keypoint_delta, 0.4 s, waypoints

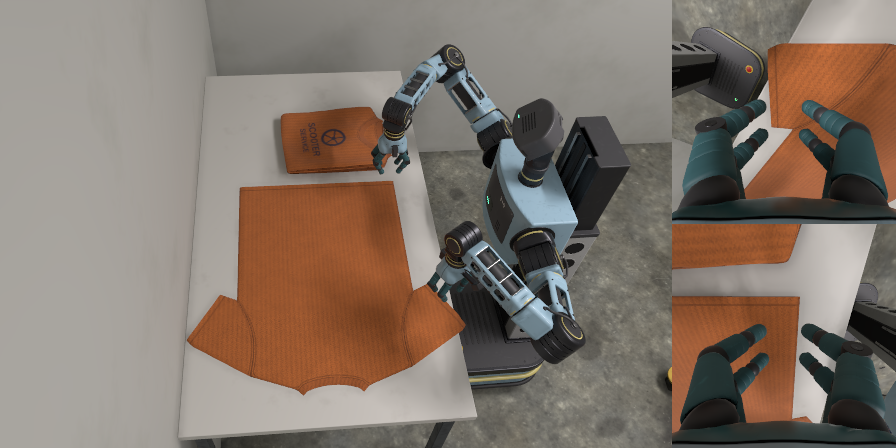R 201 1374 1281, 0 100 0, 100 0 9, 35, tips 19 -26 131, 19 26 131, -19 26 131, -19 -26 131. L 332 1374 845, 0 100 0, -81 0 -59, 36, tips 19 26 131, 19 -26 131, -19 -26 131, -19 26 131. Base. Camera 1492, 2 79 61, 100 -3 0

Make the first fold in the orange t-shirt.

R497602505495501499504501500t500500500i500500500m500500500r500500500 L495602503t500500500i500500499m500500499r500500500 B500500500
